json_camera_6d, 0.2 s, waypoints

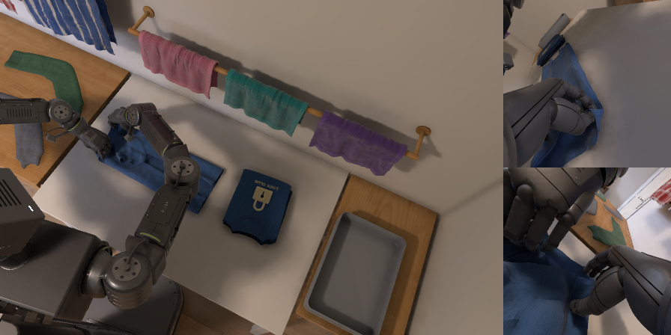R -458 -136 1333, -17 38 91, -88 -47 3, 47, tips 12 10 105, 18 68 106, 3 70 105, -11 68 102, -23 69 92. L -513 -47 1290, -4 44 90, -90 -41 16, 0, tips 16 -41 101, 22 -50 105, 3 -43 103, -10 -43 102, -23 -44 92. Base. Camera 1999, 8 -42 -90
{"right": {"position": [-0.458, -0.136, 1.333], "rotation": [-0.439, 0.797, -0.414, -0.882, -0.470, 0.031], "gripper": 0.047, "thumb": [0.012, 0.010, 0.105], "index": [0.018, 0.068, 0.106], "middle": [0.003, 0.070, 0.105], "ring": [-0.011, 0.068, 0.102], "little": [-0.023, 0.069, 0.092]}, "left": {"position": [-0.513, -0.047, 1.290], "rotation": [-0.440, 0.799, -0.411, -0.897, -0.411, 0.163], "gripper": 0.000, "thumb": [0.016, -0.041, 0.101], "index": [0.022, -0.050, 0.105], "middle": [0.003, -0.043, 0.103], "ring": [-0.010, -0.043, 0.102], "little": [-0.023, -0.044, 0.092]}, "base": [0.000, 0.000, 0.000]}

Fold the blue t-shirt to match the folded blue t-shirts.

{"right": {"position": [-0.459, -0.135, 1.336], "rotation": [-0.439, 0.797, -0.415, -0.881, -0.473, 0.025], "gripper": 0.029, "thumb": [0.013, 0.026, 0.103], "index": [0.018, 0.060, 0.105], "middle": [0.003, 0.065, 0.105], "ring": [-0.011, 0.064, 0.102], "little": [-0.023, 0.065, 0.092]}, "left": {"position": [-0.514, -0.047, 1.290], "rotation": [-0.440, 0.799, -0.411, -0.897, -0.411, 0.163], "gripper": 0.000, "thumb": [0.017, -0.060, 0.089], "index": [0.017, -0.032, 0.097], "middle": [0.004, -0.040, 0.101], "ring": [-0.010, -0.043, 0.102], "little": [-0.023, -0.044, 0.092]}, "base": [0.000, 0.000, 0.000]}
